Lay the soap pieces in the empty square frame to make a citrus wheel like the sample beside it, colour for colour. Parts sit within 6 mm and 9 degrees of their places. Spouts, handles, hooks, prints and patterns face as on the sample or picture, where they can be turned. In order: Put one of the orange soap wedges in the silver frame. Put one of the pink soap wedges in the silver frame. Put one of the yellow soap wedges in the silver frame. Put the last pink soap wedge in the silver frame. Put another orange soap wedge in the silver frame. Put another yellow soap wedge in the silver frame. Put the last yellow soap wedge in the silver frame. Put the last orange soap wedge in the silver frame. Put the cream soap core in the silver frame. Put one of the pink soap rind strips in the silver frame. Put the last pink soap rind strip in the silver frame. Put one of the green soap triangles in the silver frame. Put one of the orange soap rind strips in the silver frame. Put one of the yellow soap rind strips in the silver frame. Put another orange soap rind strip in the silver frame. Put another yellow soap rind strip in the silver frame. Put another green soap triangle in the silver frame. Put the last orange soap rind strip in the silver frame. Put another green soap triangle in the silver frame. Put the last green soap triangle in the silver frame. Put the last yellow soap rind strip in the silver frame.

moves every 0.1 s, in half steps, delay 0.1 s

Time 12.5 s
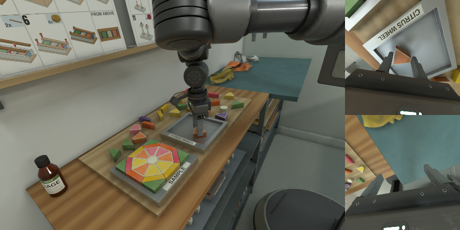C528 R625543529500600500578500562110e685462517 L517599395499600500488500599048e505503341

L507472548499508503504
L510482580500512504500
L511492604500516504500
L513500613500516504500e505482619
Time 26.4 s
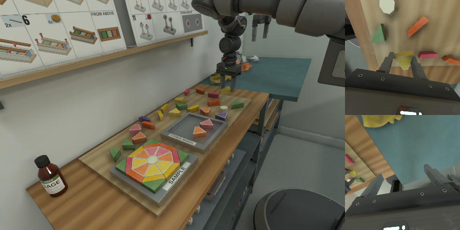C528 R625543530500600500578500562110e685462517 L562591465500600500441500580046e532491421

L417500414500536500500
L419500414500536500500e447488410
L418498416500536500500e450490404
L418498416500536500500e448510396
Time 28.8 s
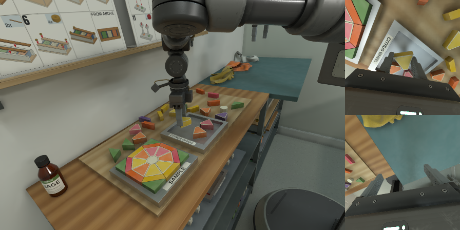C528 R625543529500600500578500562110e685462517 L503592402500600500528500596046e505498346

L498504501
hold
hold
hold
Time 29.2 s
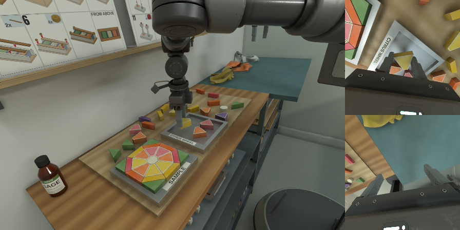C528 R625543529500600500578500562110e685462517 L502593402500600500528500596046e505498347

L500506500
L497514499
L497518499
L500520500
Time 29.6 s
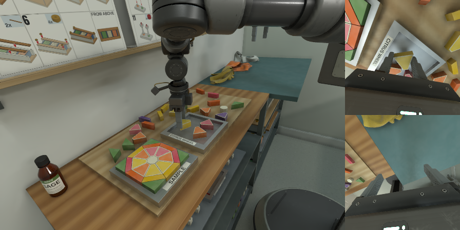C528 R625543529500600500578500562110e685462517 L502595402499600500528500596046e505499347

L502518499
L500514500
L500512500
L500512500
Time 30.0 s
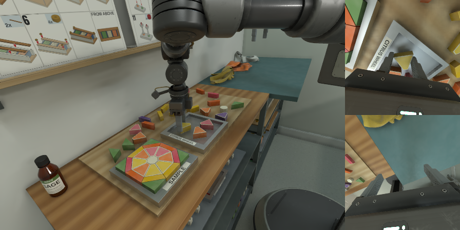C528 R625543529500600500578500562110e685462517 L502598402500600500528500596046e505501348

L500508500
hold
hold
L500500500500500500504
hold
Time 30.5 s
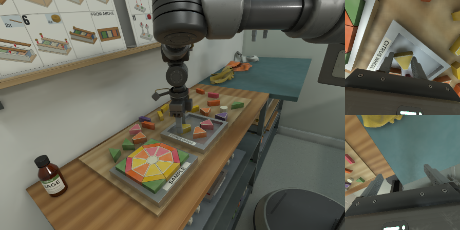C528 R625543529500600500578500562110e685462517 L502600402500600500528500596046e505502348

hold
hold
L502490499
L502474499
L488462504502498504500
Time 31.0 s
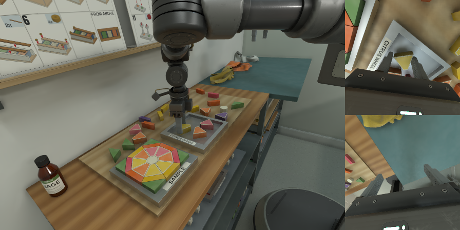C528 R625543529500600500578500562110e685462517 L502600402500600500528500596050e505502348

L466462509501494511500
L440472515503490519503
L418486520504488525500
L405496522504486529500
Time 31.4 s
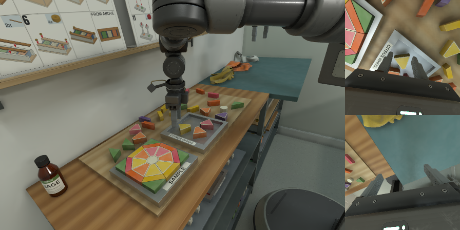C528 R625543529500600500578500562110e685462517 L495592403492600502524500597054e505499347

L404500523505486531500
L405500525505484531500
L406500524505484531500e497520529
L408502523505486531500e497524529
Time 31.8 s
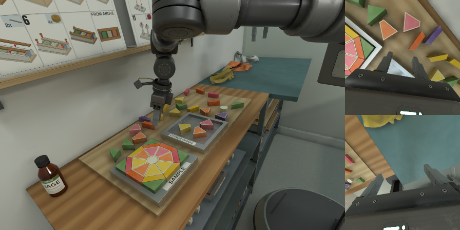C528 R625543529500600500578500562110e685462517 L476592408472596502513501599053e505500352

L414508520504488529500
L426508518504488525500
L446512512503492519500
L471510508501496511500
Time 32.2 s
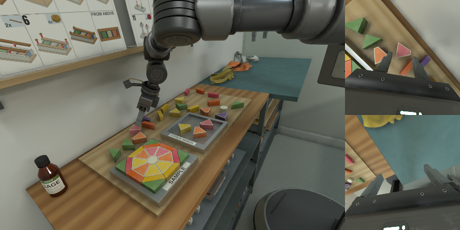C528 R625543529500600500578500562110e685462517 L457593412453588501503500600053e504504359

L488508504
L498502501
L502502499501500502500
hold
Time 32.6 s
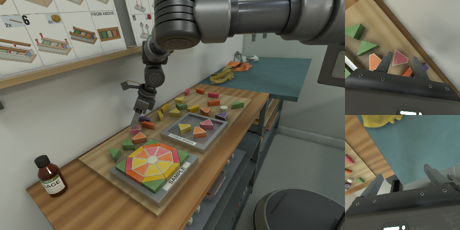C528 R625543529500600500578500562110e685462517 L454595413449586500501500600053e504506361

L500500500
hold
L500506500
L500518500
L497524499
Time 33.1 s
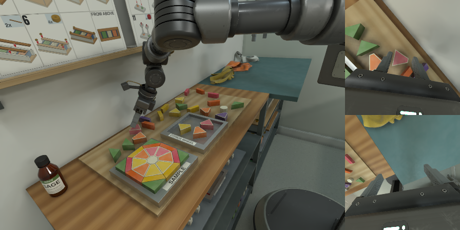C528 R625543529500600500578500562110e685462517 L454595413448586501501500600053e504506361

L497520499
L500512500
hold
hold
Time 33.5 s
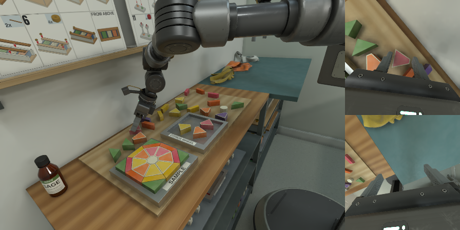C528 R625543529500600500578500562110e685462517 L453600413449586501501500600053e504508362

L500500500500500500488
L500500500
hold
hold
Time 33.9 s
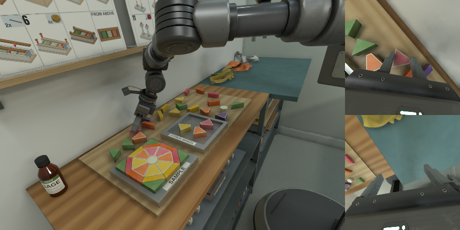C528 R625543529500600500578500562110e685462517 L453600413449586501501500600045e504508362

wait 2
L500488500
L500476500
L502460499
L506452499
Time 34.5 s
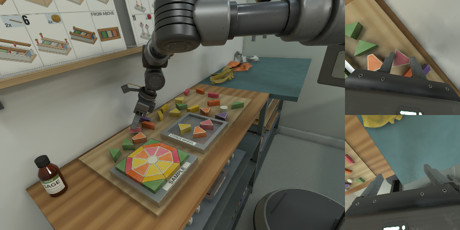C528 R625543529500600500578500562110e685462517 L453597413449586501501500600044e504507361

L524456494500492500500
L548468489500482500500
L574482482500472500500e502484512
L590494478500466500500e503484528
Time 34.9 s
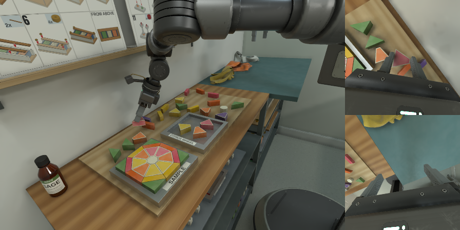C528 R625543529500600500578500562110e685462517 L460588411449586497493499600044e504503360

L598500476498462501500e507472544
L599500478497462499500e513458563
L598500476499462498500e519448571
L600500475499462498500e522446569
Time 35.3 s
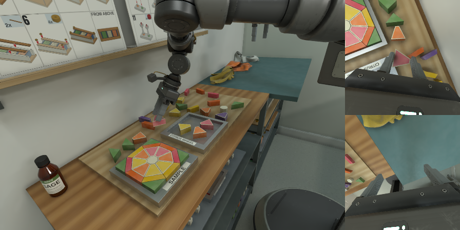C528 R625543529500600500578500562110e685462517 L478588407451586485470499596044e506497368

L599500474499462498500e526456572
L599500474497462499500e527464569
L599500474498462501500e529472568
L600500475498462501500e530476566
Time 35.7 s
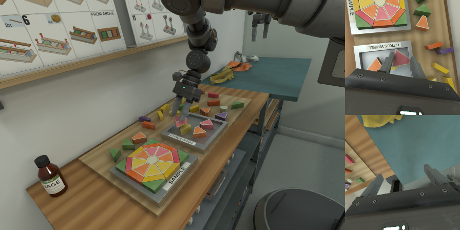C528 R625543529500600500578500562110e685462517 L501588402457586471443500582044e510488382

L595500478499464498500e526484554
L586502478499468498500
L567506481499474498500
L545510488499482498500
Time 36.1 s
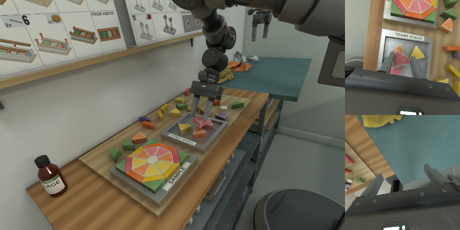C528 R625543530500600500578500562110e685462517 L519588397465586462426499567044e516485394

L524512494
L508510498
L500506500
L500504500
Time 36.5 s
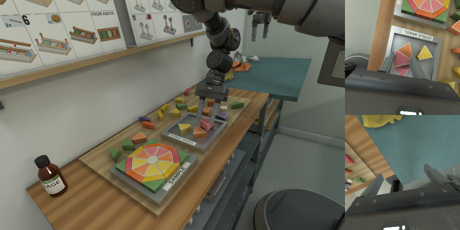C528 R625543530500600500578500562110e685462517 L524590396468586460422500563044e516487397

hold
hold
hold
L502508499
L504514498
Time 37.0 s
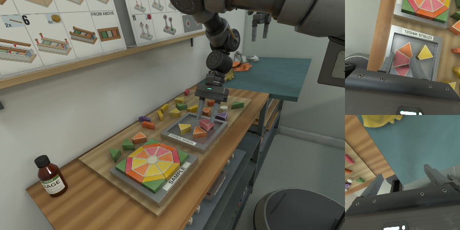C528 R625543529500600500578500562110e685462517 L524591397468586460422500563044e516487397

L502520499
L498520501
L496516500
L493510499
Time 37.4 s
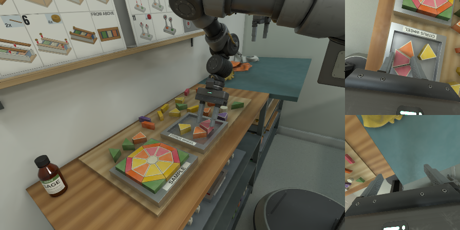C528 R625543529500600500578500562110e685462517 L524595396468586460422500563044e516491398

L496506500
L498504501
hold
hold
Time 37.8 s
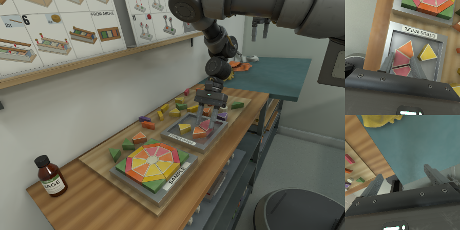C528 R625543529500600500578500562110e685462517 L523596396468586460422500563044e515492398

hold
L502500499500500500504
hold
L500500500
hold
L500496500
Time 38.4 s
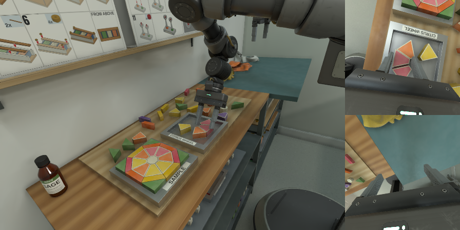C528 R625543529500600500578500562110e685462517 L523596396468586460422500563048e515492398

L500488500
L505484513502508495500
L509486536506524486500
L518492561510540477504
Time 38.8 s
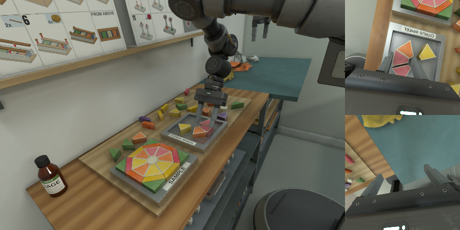C528 R625543529500600500578500562110e685462517 L523594397468586461423501564048e516490397

L524496585514554470500
L526498599516564465500e494486480
L527500601517568464500e484502470
L526502597517564464500e481520467
